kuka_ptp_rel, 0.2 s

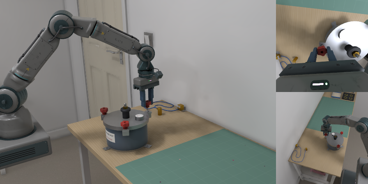R joints 32 36 11 84 -7 61 -121, 580 -242 158, -1 0 -100, -98 -18 0, 33. Torso joints 486. Camera -119 -1379 645, 48 82 -31, 86 -51 -5

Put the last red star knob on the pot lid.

PTP_REL {A1 -0.02, A2 0.31, A3 -0.03, A4 -0.15, A5 -0.05, A6 -0.16, A7 0.01}
GRIP(27.1)
